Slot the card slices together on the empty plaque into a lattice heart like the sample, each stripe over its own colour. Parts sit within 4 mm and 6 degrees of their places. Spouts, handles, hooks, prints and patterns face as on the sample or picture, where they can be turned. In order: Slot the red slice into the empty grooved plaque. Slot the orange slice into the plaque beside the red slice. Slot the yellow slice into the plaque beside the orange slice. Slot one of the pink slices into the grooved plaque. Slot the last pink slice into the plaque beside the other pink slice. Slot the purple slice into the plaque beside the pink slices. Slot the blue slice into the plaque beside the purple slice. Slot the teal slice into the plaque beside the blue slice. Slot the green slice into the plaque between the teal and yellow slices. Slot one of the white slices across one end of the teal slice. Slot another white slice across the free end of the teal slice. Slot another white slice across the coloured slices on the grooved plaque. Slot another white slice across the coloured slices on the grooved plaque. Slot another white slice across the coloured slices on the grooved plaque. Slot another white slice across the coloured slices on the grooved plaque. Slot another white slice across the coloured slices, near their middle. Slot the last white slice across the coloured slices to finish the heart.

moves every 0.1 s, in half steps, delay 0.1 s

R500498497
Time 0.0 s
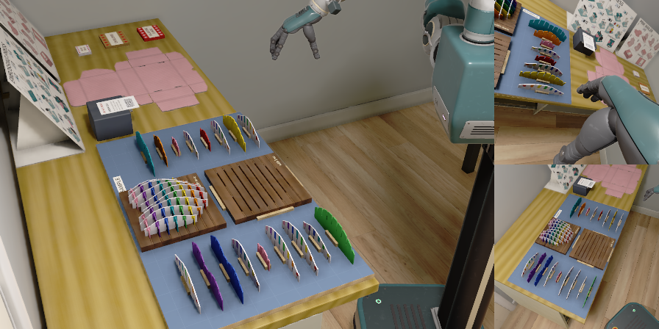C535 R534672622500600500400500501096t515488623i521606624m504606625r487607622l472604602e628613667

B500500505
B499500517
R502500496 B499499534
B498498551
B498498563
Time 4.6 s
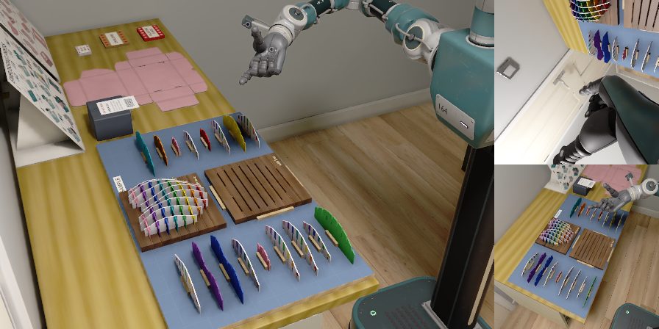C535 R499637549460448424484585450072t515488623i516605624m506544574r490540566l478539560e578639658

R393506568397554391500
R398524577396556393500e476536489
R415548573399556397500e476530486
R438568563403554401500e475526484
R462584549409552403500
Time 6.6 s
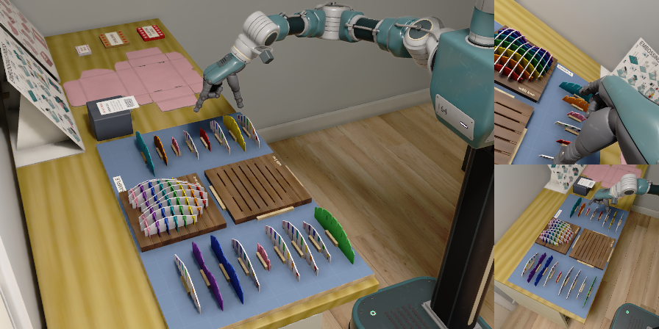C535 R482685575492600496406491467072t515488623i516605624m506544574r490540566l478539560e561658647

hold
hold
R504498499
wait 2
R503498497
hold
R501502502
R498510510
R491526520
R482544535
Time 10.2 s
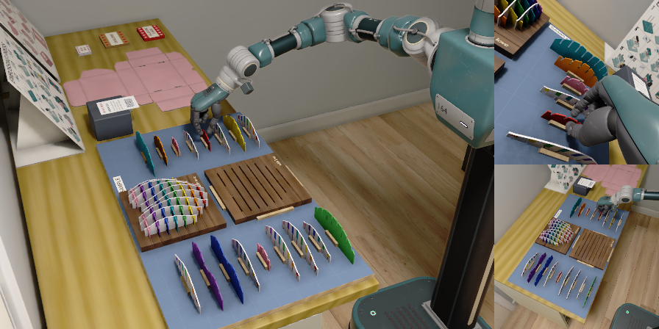C535 R470719596492600496406491467001t515535624i516558625m506544575r490540566l478539560e566660651

Rt500505500i500496500
Ri500496500
Rt500502499i500497499l501500499
Rt501506498i502493497m500500498r500500498l501500498
Rt501508497i502491496m500500497r500500497l501500497
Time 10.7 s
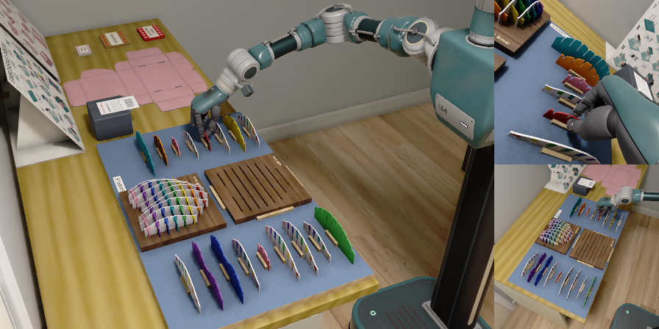C535 R470720596492600496406491467000t515540625i516554626m506544575r490540566l478539560e566660650

Rt501510496i501495497m500500497r500500497
R504488499t501509497i500496498m500500497r500500497l501500497
R507472497i500497498m500500497r500500497
R520450484i501497498m500500497r500500497l500500498
R539440469501500502500i501497498m500500497r500500497l500500498
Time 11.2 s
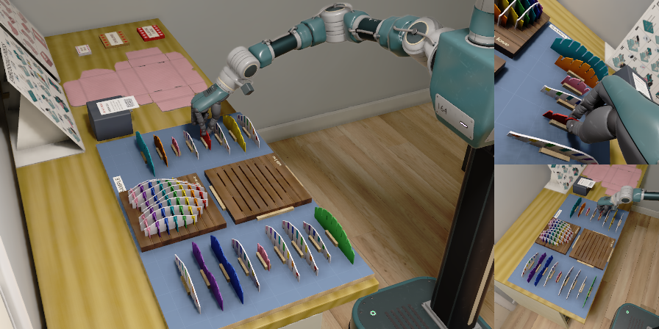C535 R470717596492600496406491467000t515538625i517550625m506544570r490540562l479539556e566659651

R561450451504500502500
R578472437t501510497i500497498m500500497r500501497l500501498
R589492429503498500500
R592498426504498502500i500497498m500500497l500501498
R592500426504500502500
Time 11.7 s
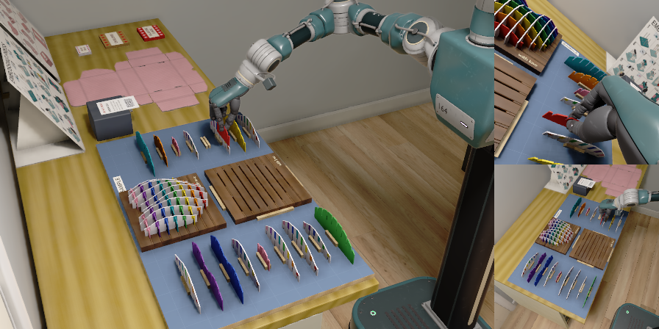C535 R486708584491600498406491467000t515538625i517550625m506544566r490541558l479540553e570654654

R591500424504500502500i501497498m500501498r500501499l500501499
R591500424
R592500426503500500500
R589504429506500501500i500497498r499501499l500501499
R584512432
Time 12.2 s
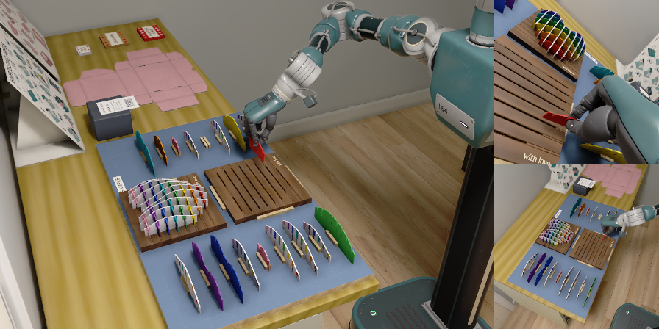C535 R509708565489599501406490466000t515538625i517550625m506545563r490542557l478541551e567660651

R566516445503500500500e474548464
R547516462
R525510480
R512504493
hold
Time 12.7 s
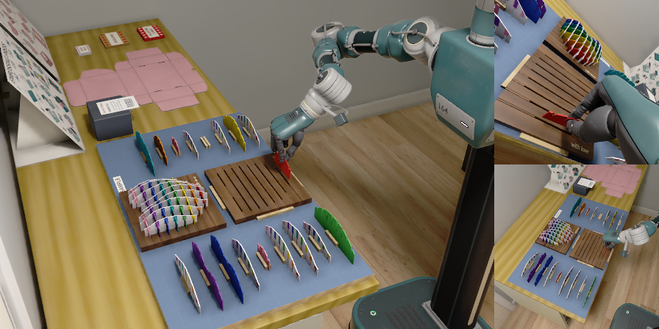C535 R524711553488599504406490466000t515538625i517550625m506545563r490542556l478542551e561672643

hold
R502500499501500502500
R500502497502502499500
R500508497502504496500
R497510497503506495500
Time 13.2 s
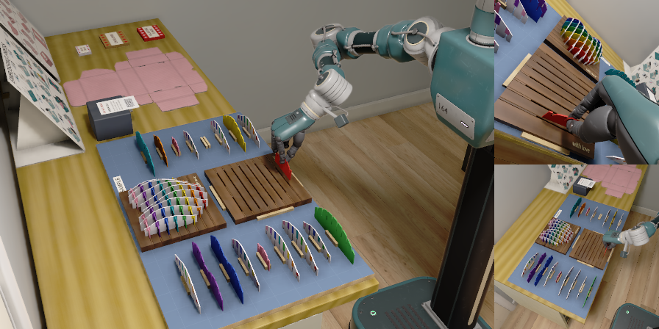C535 R524712553489599505406491467000t515538625i517550625m506545563r490542556l478542551e560672642

R499510498503506495500
R499510498502504496500
R502508499
R502508499t502510496m500500499r500501500
R502508499
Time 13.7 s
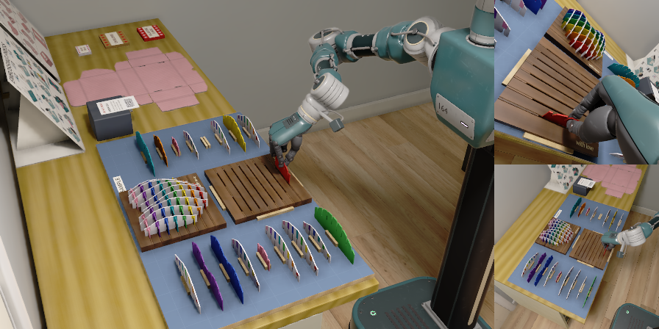C535 R523714553493600506405495470000t515538625i517550625m506545563r490542556l478542551e559674640

R503510497
R503510497
R505508496
R505504493
R505502493497500500500
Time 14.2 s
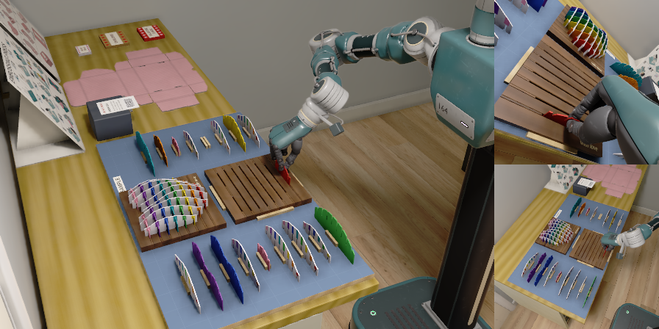C535 R524717552493600507405495470000t515538624i517550625m506545562r490543556l478542551e560676640

R503504497493500498500
R500506503489500496500
R499506506488500494500
R501506504491500495500
hold
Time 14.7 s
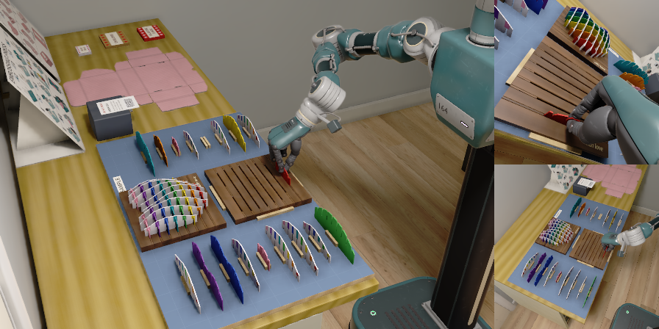C535 R523718553496600499405496470000t515538624i517550625m506545562r490543556l478542551e562674643

hold
Rt502508498i500498499
Rt501503499i500499500
R502500499t500499500i500501500
Rt500499500i500502501
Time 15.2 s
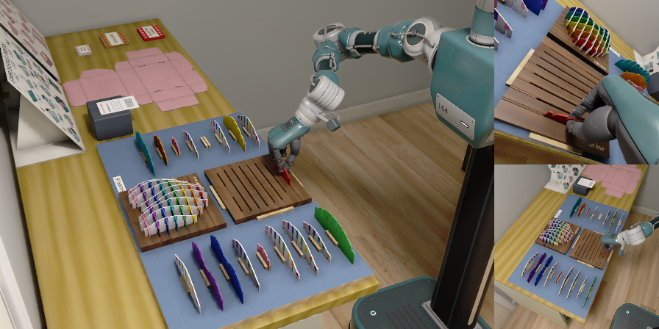C535 R523718553497600498405496471000t515538624i517551625m506545562r490543556l478542551e563673644

Rt500498500
Rt500498500i499504501
Rt500495500i498508501m500500502r500499501l500499501
Rt500493500i498512500m500499506r500500503l501497503
Rt500495500i499510500m500498507r500499504l501497504
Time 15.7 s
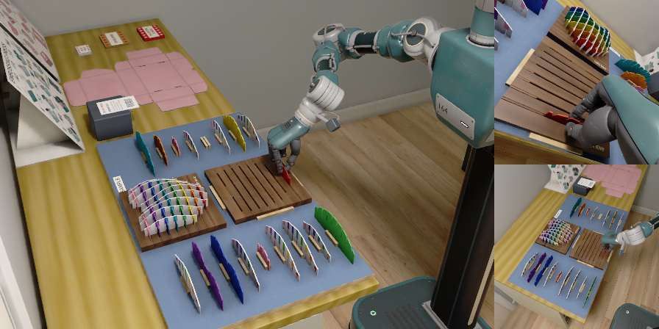C535 R523718553497600498405496471001t515533624i516553626m506545563r490542557l478542551e562673643

Rt500499500i499505499m500499507r500497504l501499505
Rt500502500m500500505r500498506l500500504
Rt500504500m500501503l500500502
Rm500500502l500500502
R504498499m500500502r500500502
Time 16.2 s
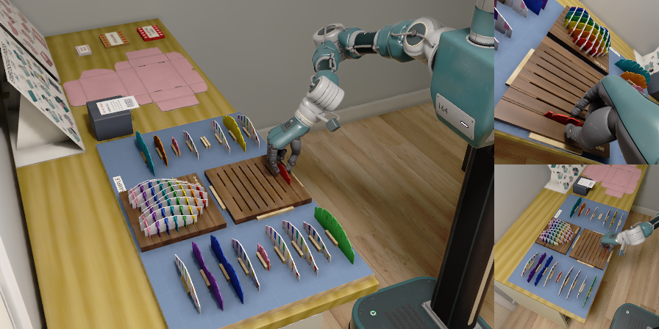C535 R523718553497600498405496471006t515532624i515561626m506544572r490540564l478539557e562673643

R507496499i500499500l501500502
R507488499
R504476499r500500501
R500458500l500500501
R494448502
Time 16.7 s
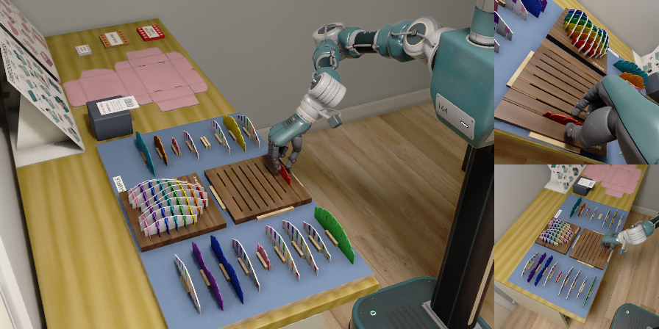C535 R524715553497600498405496470004t515533624i515560626m506543574r490540566l479539559e562672644

R475454510
R451470516
R426486526498498501500
R408496533
R401498536500498503500
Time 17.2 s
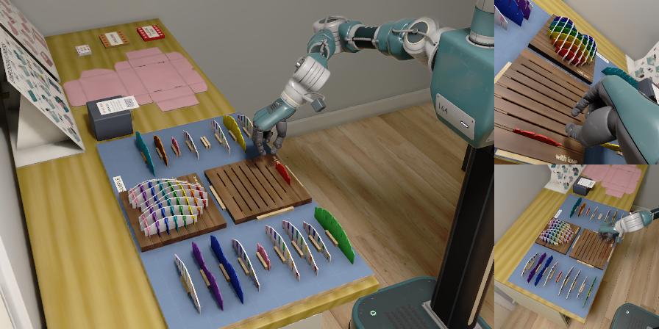C535 R512707557496600498405496470004t515533624i515560626m506543574r490540566l478539560e561667645

R400498535
R400498535498500504500
R401498536498500504500
R401498536
R401498536500498503500e478506479
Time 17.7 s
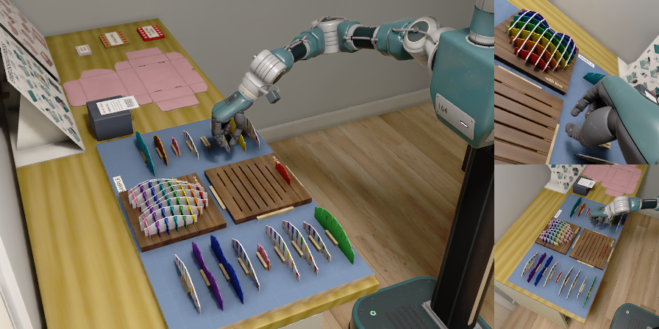C535 R485707567495600497405494469004t515533624i515560626m506543574r490540566l478539560e560666644

R400498535e473506473
R401498536501498504500
R401498536
R402498535500500503500
R405498532500500503500
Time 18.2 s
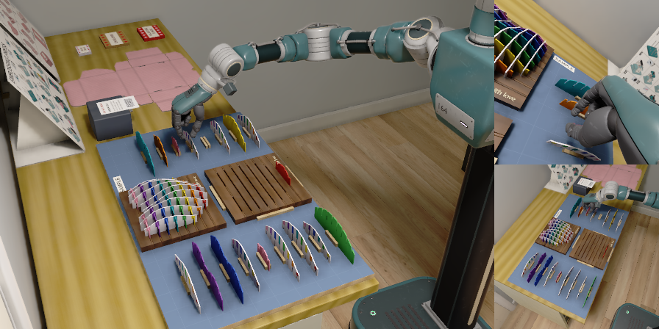C535 R458707576494600497406493467004t515533624i515560626m506543574r490540566l478539560e552669636

R414498531
R436498523500500503500
R462498513
R484498505
hold
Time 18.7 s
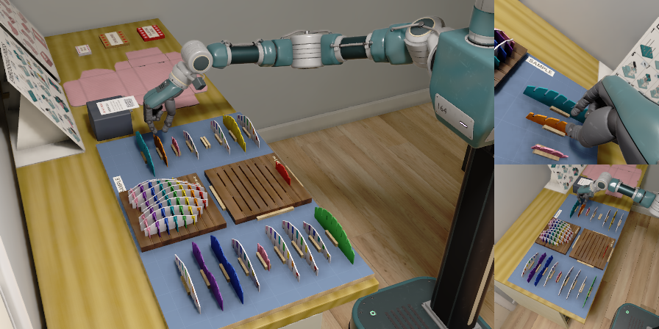C535 R440707582493600496406492467004t515533624i515560626m506543574r490540566l478539560e543669624

hold
hold
R503514500501498502500
R501528502
R501536502
R502532499t500503500i500496500
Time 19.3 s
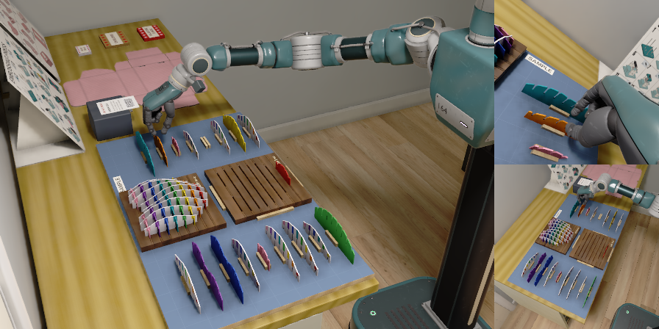C535 R439710583492600496406491466004t515533624i515560626m506543574r490540566l478539560e543670623

R503522497t500505500i501494500
R504512499t500505500i501493500
R504504499t500505500i501493499
Rt500505500
Rt500502500i500498500
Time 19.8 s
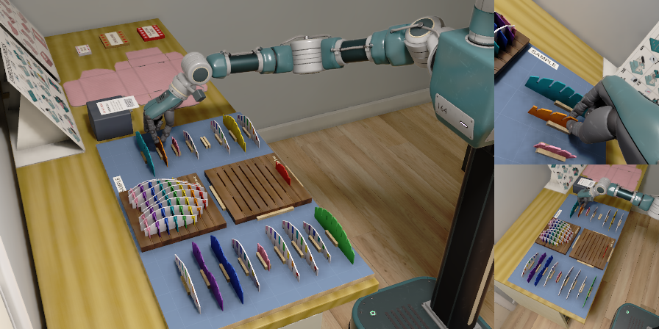C535 R439716583492600496406491466000t515538625i516554626m506543574r490540566l478539560e543672622

Rt501505498i501494498m500500499r500500499l500500499
Rt501508496i502489496m500500497r500500497l501500497
hold
Ri501494498m500500497r500500497
R504488499i501496499m500500497r500500497l501500498
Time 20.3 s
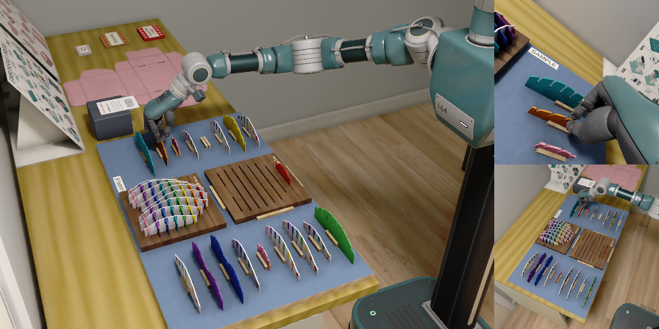C535 R439716583492600496406491466000t515537625i517549625m506544572r490540564l479539557e543672622

R506474498m500500497l501500498
R516450495m500500497r500500497l500500498
R531436488501500502500t501511497m500500497r500500497l500500498
R556428478
R576428470i500493497m500500497r500501497l500501498e523472548
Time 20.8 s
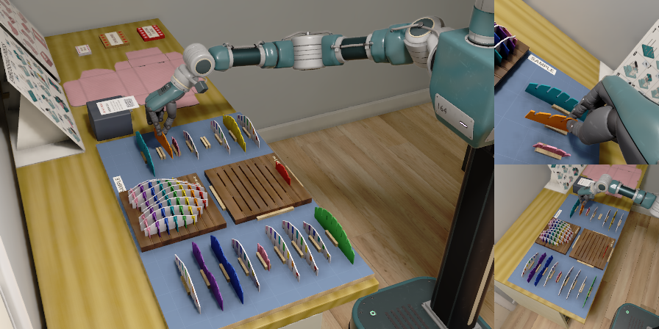C535 R442707582491600497406491466000t515538624i517551625m507544567r490540560l479539554e545670625

R588436465
R591450463501500502500
R592472462503500500500t502508497m500501498r500501499l500501499
R592488462
R592496462502500499500
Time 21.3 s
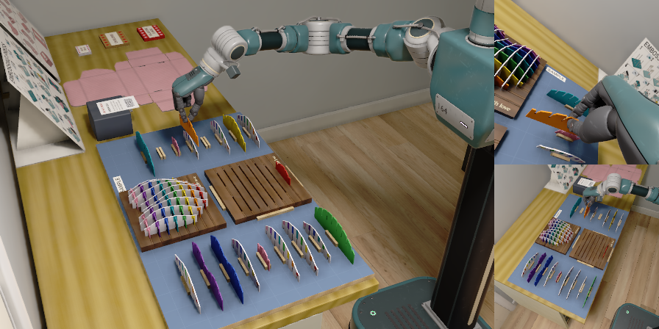C535 R463693573490599498406490466000t515540624i517552626m507544564r490541557l478541552e552664637

R592498462r499501499l500501499
R592500462
R592506462503500500500
R592518462
R591530460
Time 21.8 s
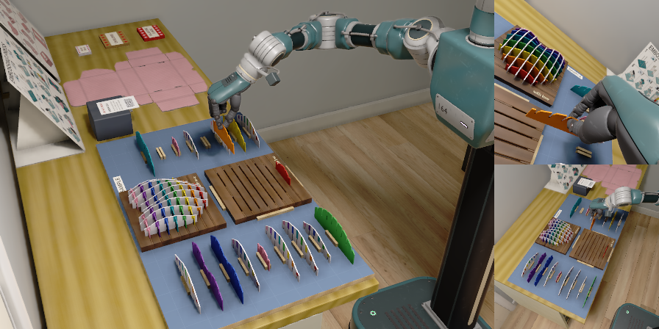C535 R487693564489599500406490467000t515539624i517552625m507545563r490542556l478542551e557663643

R592542462502500499500
R592548462
R588550463503498500500
R580546466
R561536474
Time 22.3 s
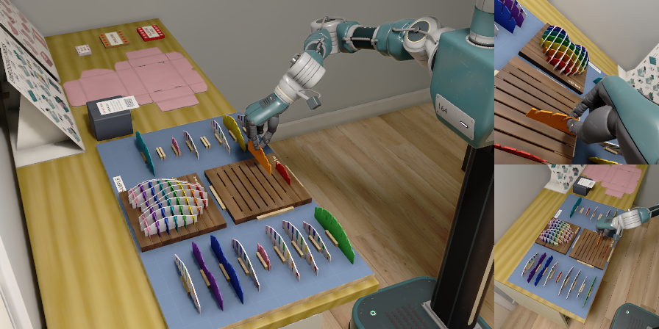C535 R510704555489599501406490466000t515539624i517552625m507545563r490542556l478542551e559667643

R539524484
R519510492
hold
hold
R502500499
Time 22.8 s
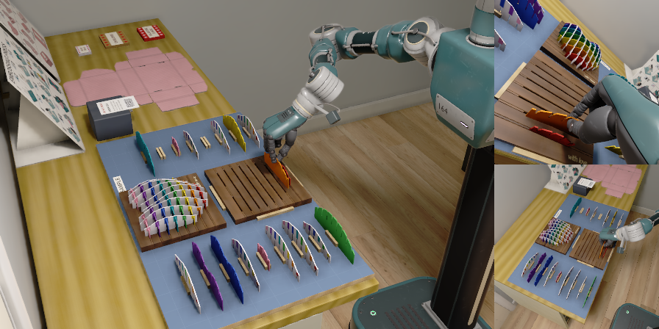C535 R519710551489599501407490466000t515539624i517552625m507545563r490542556l478542551e559672641

R502500499501502502500
R502502499501506507500
R503502497499510511500
R503504497498508510500
R502506499
R502508499
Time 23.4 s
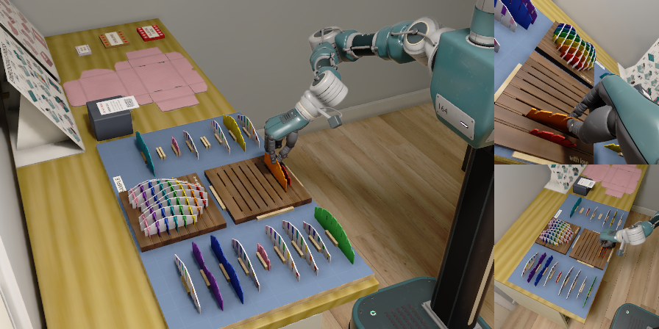C535 R519710551484599501406485471000t515539624i517552625m507545563r490542556l478542551e559674640

R502510499e501496502
R503510497e500496500
R503508497
R505506493
R507504492
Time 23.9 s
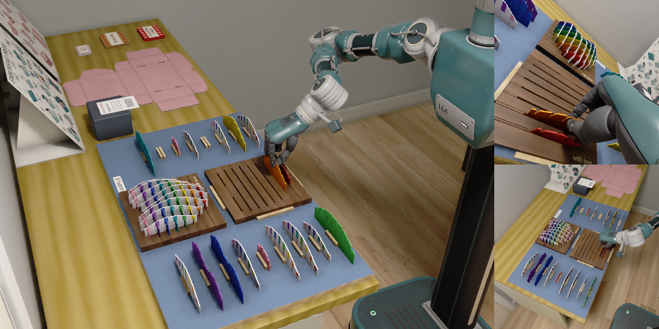C535 R519713551483599501406484471000t515539624i517552625m507545563r490542556l478542551e559674640

R505504496499500498500
R501504502496500498500
R501506504493500498500
R501506504492500496500
R501504502
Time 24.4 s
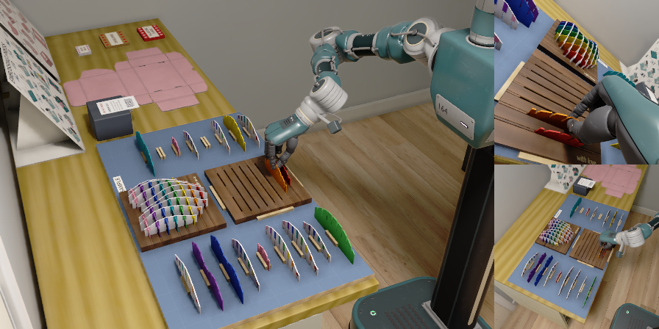C535 R519714550485599499405485471000t515540624i517552625m507545563r490542556l478542551e560674641

hold
hold
Rt501504499i501496499
Rt501500500i500499500
Rt500499500i500501500
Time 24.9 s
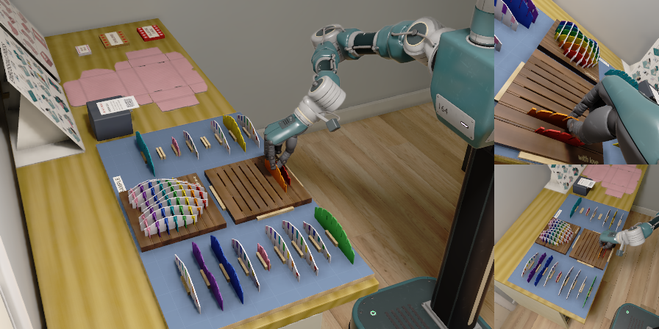C535 R519715551486599496405485472000t515540624i516552626m507545563r490542556l478542551e561673642

Rt500498500i500501499
Rt500498500i500502500
Rt500498500i499505500
Rt500495500i498511499m500499504r500500503l501498502
Rt500494500i498514499m500498507r500499504l500499503
